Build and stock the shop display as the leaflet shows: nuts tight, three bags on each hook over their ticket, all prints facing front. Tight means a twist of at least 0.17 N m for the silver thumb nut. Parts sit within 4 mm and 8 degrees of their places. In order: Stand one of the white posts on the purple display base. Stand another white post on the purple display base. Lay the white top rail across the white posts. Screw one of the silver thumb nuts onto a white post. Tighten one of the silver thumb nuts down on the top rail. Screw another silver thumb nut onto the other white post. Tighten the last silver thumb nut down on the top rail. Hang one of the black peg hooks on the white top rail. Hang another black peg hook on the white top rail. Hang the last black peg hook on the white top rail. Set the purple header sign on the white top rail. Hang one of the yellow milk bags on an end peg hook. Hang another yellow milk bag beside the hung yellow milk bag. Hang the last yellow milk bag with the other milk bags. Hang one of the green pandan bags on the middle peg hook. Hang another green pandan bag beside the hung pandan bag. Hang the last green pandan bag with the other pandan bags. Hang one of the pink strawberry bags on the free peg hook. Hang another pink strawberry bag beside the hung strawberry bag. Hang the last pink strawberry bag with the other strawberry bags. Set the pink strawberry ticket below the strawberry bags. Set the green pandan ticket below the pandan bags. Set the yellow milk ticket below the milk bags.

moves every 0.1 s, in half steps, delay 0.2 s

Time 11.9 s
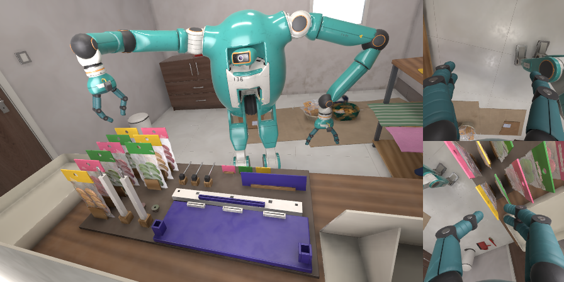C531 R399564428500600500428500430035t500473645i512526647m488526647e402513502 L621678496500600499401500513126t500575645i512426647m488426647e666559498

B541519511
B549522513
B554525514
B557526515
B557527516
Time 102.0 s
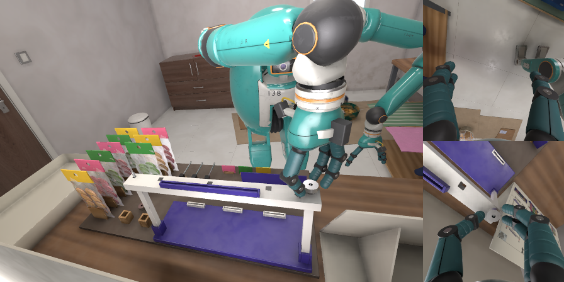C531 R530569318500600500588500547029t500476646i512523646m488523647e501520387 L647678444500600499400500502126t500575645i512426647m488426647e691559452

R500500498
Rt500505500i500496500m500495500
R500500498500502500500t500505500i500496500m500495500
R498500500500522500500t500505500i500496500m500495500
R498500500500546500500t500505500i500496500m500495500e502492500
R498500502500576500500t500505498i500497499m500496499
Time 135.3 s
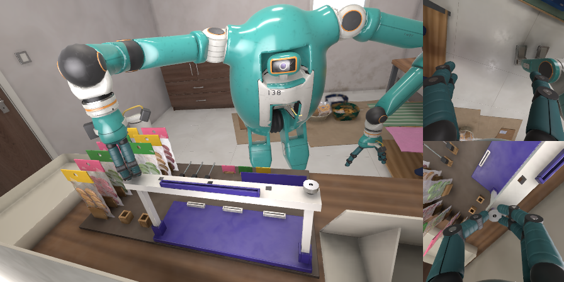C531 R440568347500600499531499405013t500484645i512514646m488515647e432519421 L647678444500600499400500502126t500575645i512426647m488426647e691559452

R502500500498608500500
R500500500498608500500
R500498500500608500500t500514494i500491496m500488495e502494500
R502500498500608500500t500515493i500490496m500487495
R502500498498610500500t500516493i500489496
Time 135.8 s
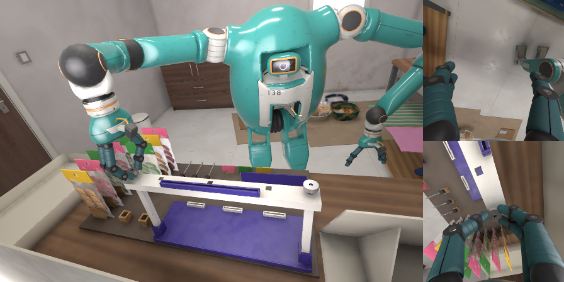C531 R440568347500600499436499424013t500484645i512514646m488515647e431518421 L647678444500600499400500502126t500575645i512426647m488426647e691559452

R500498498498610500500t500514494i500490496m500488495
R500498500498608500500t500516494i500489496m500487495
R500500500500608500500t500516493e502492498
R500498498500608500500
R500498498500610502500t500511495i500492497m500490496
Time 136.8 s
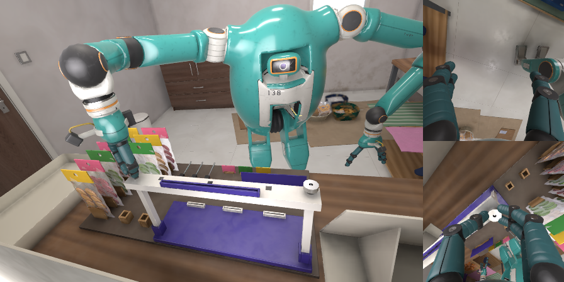C531 R440568346499600499446500584013t500484645i512515646m488515646e432517420 L647678444500600499400500502126t500575645i512426647m488426647e691559452

Ri500492497
R500500500m500490496
Rt500506498i500496499m500494498
Rt500501500i500499500m500499500
Rt500499500i500502500m500501500
Rt500498500i500503500m500503500
Rt500496500i500504500m500504500
Rt500494500i500506500m500507500
Ri500506500
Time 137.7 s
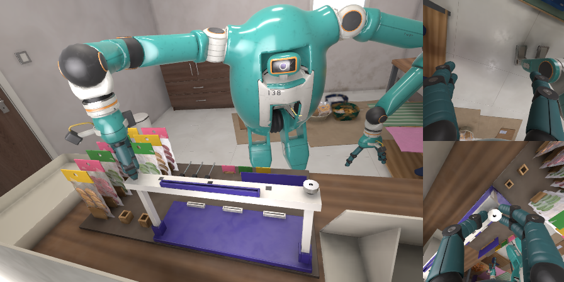C531 R440568346499600499452500588018t500482646i512517647m488517647e432517420 L647678444500600499400500502126t500575645i512426647m488426647e691559452

Ri500504500
Rm500501500
hold
R500500500500490500500
R500500500500466500500
R500500502502438500500e502494498
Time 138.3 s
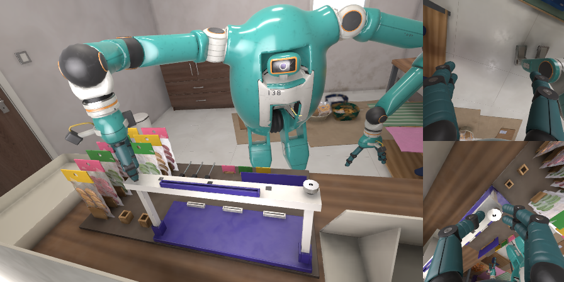C531 R440568346499600499451500587030t500476646i512523647m488523647e432517420 L647678444500600499400500502126t500575645i512426647m488426647e691559452

R500500502502414500500
R502498500502398500500
R502502502502392500500
R500500502502392500500
R500498502502392500500
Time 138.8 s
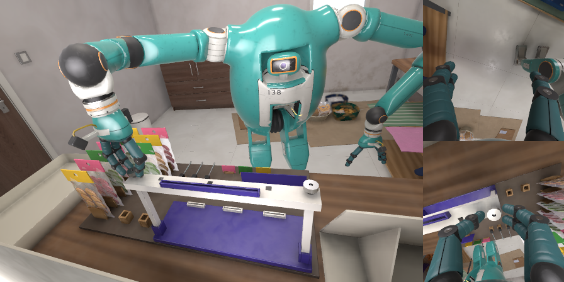C531 R440568346499600500410499543030t500476646i512523647m488523647e432517420 L647678444500600499400500502126t500575645i512426647m488426647e691559452

R500500502502392500500e500496500
R500500502502390500500
R498500500502390500500
R498502500502392498500
R498500502502392498500
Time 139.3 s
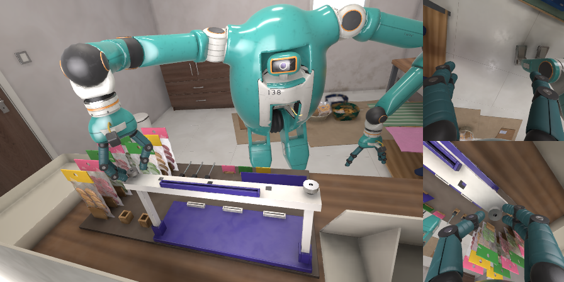C531 R440568347499600499422498438030t500476646i512523647m488523647e432517421 L647678444500600499400500502126t500575645i512426647m488426647e691559452

R498498502502392500500
R498500500502392500500e500496502
R500500500502390500500
R498500500502390500500
R498500500502392500500
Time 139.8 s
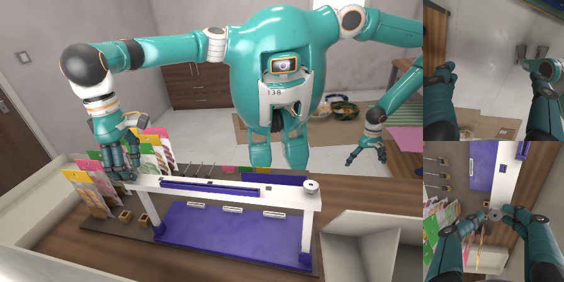C531 R440568347499600500511500401030t500476646i512523647m488523647e432518421 L647678445500600500400500502126t500575645i512426647m488426647e691559452

R500500498502392500500
R500500498502392500500
R498500500502392500500e500498500
R498500500502392500500
R500500498502390500500
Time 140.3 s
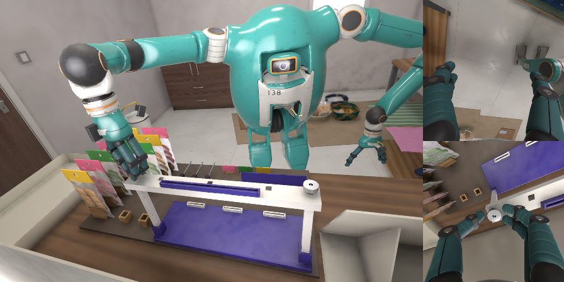C531 R440568347499600499590501456030t500476646i512523647m488523647e432519421 L647678444500600499400500502126t500575645i512426647m488426647e691559452

R500502498502390500500
R500500498502392500500
R500498498502392500500e502496500
R502500498502392498500
R502500498502392498500
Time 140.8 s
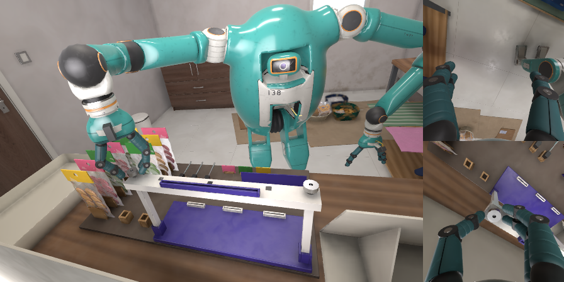C531 R439568346499600499585502553030t500476646i512523647m488523647e432519420 L647678444500600499400500502126t500575645i512426647m488426647e691559452

R502504500502400500500t500505500i500495500m500494500
R502500500500420500500
R500498500500456500500t500505500i500495500m500494500
R500498500500508500500t500505500i500495500m500494500
R500500500498554500500t500506500i500495500m500494500e498492504
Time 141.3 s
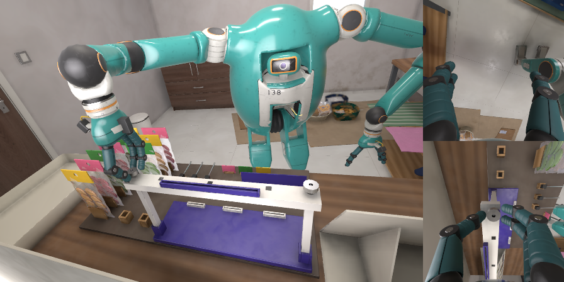C531 R440568346500600499515501599022t500480646i512520647m488519647e432520420 L647678444500600499400500502126t500575645i512426647m488426647e691559452

R500500502498586500500t500501500i500495500m500494500
R498500502498604500500t500503498i500498499m500497498
R498500502500608500500t500510495i500494497m500493496
R498502500500608500500t500518493i500490496m500489495
R498500500498610500500t500519492i500488495m500487495e500494502
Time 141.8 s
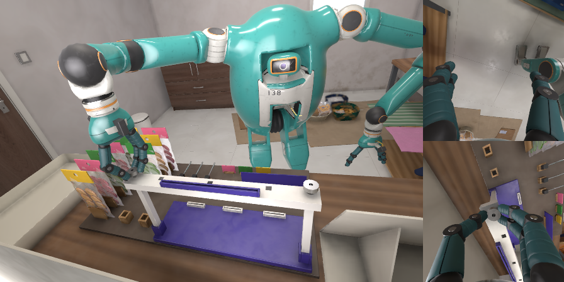C531 R440568346499600499572501569016t500482646i512516647m488514647e432519420 L647678444500600499400500502126t500575645i512426647m488426647e691559452

R500498502498610500500t500517493
R500498502498608500500
R502500502498608500500
R502500502498608500500m500487495
R500500502498608500500e500494500
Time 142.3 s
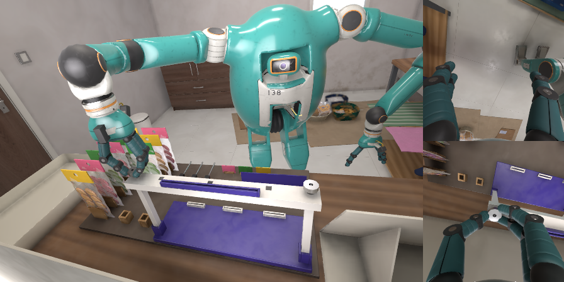C531 R439568347499600499597500476013t500484645i512515646m488514647e431519421 L647678444500600499400500502126t500575645i512426647m488426647e691559452

R500498502500610500500
R502498502500610500500
R502500500498608500500
R502500500498608500500e500494500
R502500500498610500500
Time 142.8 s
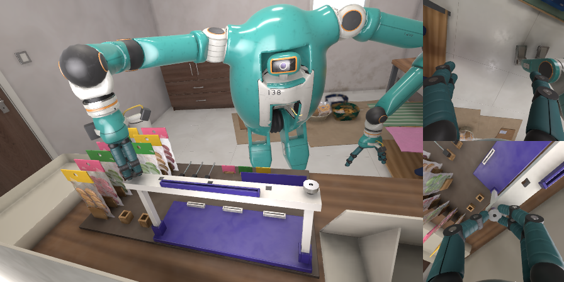C531 R440568347499600499531500405013t500484645i512515646m488514647e431518421 L647678444500600499400500502126t500575645i512426647m488426647e691559452

R502498500498610500500
R502498500498608500500
R500500498498608500500
R500500498498608500500e502494498
R500498500500608500500
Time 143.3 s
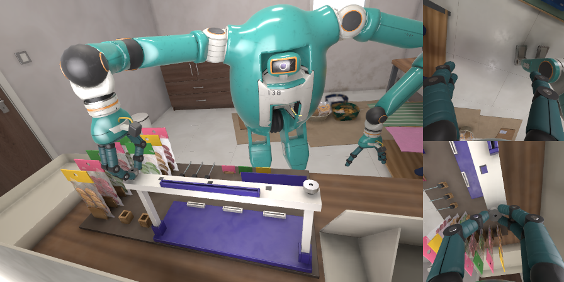C531 R440568347499600499444499417013t500484645i512515646m488514647e431518421 L647678444500600499400500502126t500575645i512426647m488426647e691559452

R500498500500610500500
R500500498498610500500
R500500498498608500500
R500498500498608500500e502490498
R500498500498608500500
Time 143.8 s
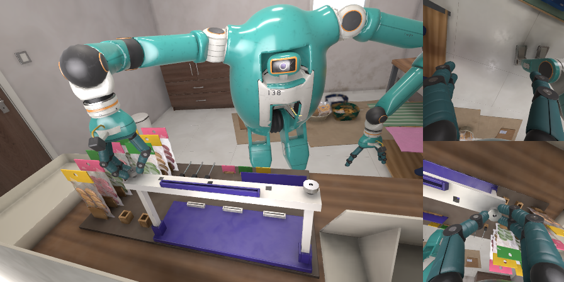C531 R440568346499600499401500513013t500484645i512515646m488514647e432518420 L647678444500600499400500502126t500575645i512426647m488426647e691559452

R500498500498600500500
R498500500500582500500
R498500500500554500500
R500500500500526502500
hold
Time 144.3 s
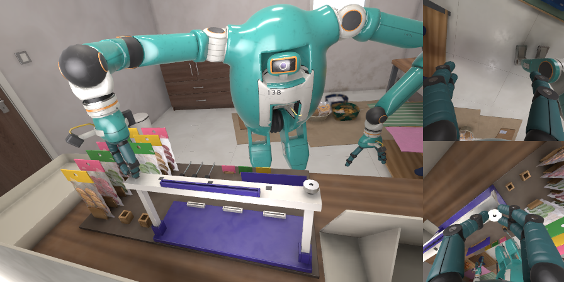C531 R440568346500600499446500584013t500484645i512515646m488514647e432517420 L647678444500600499400500502126t500575645i512426647m488426647e691559452

R500498500500500500500
hold
hold
hold
hold
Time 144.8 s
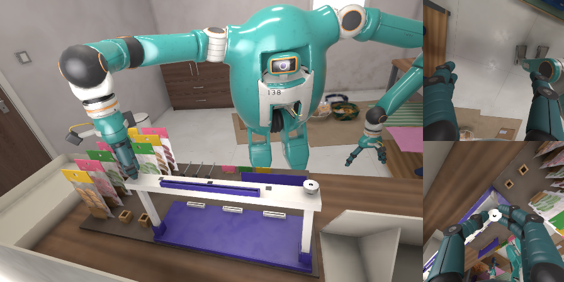C531 R440568346499600499452500588014t500484645i512516647m488515647e432517420 L647678444500600499400500502126t500575645i512426647m488426647e691559452

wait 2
Rt500509497i500493498m500493498
Rt500501500i500499500m500499500
Rt500499500i500501500m500501500
R500498500t500498500i500503500m500503500
Rt500497499i500504499m500504499
Rt500494499i500506499m500507499
Rt500494500i500506500
Rt500496500i500503500
Ri500501501
hold
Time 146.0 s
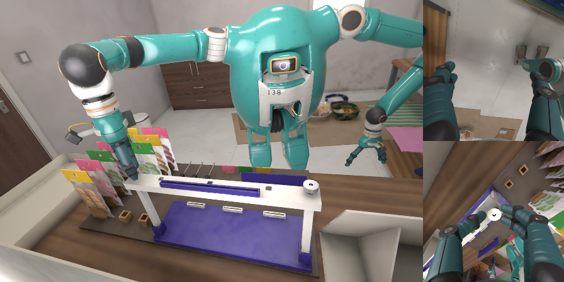C531 R440568346499600499452500588027t500477645i512522646m488521646e432516420 L647678444500600499400500502126t500575645i512426647m488426647e691559452

R500500502500488500500
R500500502500466500500
R500500500500440500500
R502500500502414500500
R502500500502398500500e500498500
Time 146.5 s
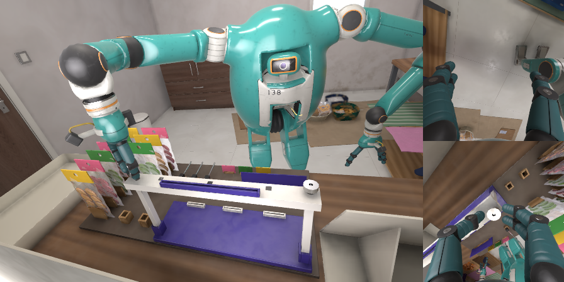C531 R440568346499600499432500573030t500476645i512523647m488523646e432517421 L647678444500600499400500502126t500575645i512426647m488426647e691559452

R500500502502392500500
R500498502502392500500
R500498502502392500500
R500500500502390498500
R500500502502390498500e500498502
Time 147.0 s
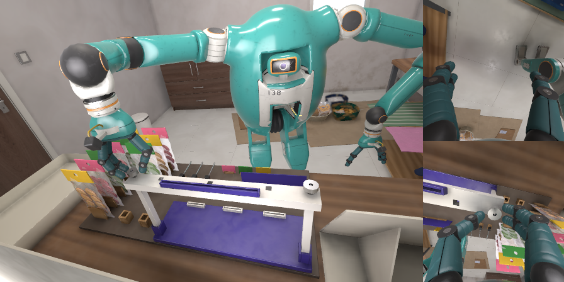C531 R440568347499600499401499484030t500476645i512523647m488523646e432517421 L647678444500600499400500502126t500575645i512426647m488426647e691559452

R500500502500392500500
R498498502500392500500
R498502502502392500500
R498500500502392500500
R500500500502392500500e500498500
